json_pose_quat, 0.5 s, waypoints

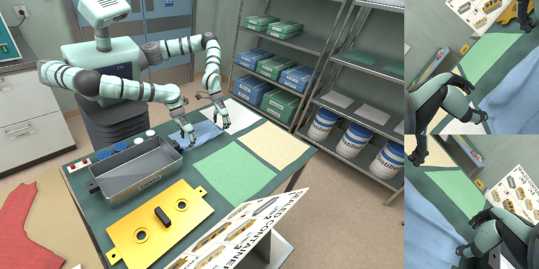R 586 101 900, 1 0 -100, 100 -1 1, 50, tips 12 8 105, 18 70 105, 3 70 105. L 588 294 901, 1 0 -100, -100 1 -1, 51, tips 13 -8 105, 18 -71 105, 3 -71 105. Base. Camera 1123 -320 1517, -56 52 -65, 64 76 6
{"right": {"position": [0.586, 0.101, 0.900], "rotation": [0.002, 0.709, 0.705, 0.002], "gripper": 0.050, "thumb": [0.012, 0.008, 0.105], "index": [0.018, 0.070, 0.105], "middle": [0.003, 0.070, 0.105]}, "left": {"position": [0.588, 0.294, 0.901], "rotation": [0.003, -0.703, 0.711, -0.003], "gripper": 0.051, "thumb": [0.013, -0.008, 0.105], "index": [0.018, -0.071, 0.105], "middle": [0.003, -0.071, 0.105]}, "base": [0.000, 0.000, 0.000]}

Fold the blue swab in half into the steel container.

{"right": {"position": [0.556, 0.104, 0.922], "index": [0.017, 0.070, 0.105], "middle": [0.003, 0.070, 0.106]}, "left": {"position": [0.559, 0.297, 0.922], "rotation": [0.003, -0.703, 0.711, -0.002], "thumb": [0.013, -0.008, 0.104], "middle": [0.003, -0.071, 0.106]}}
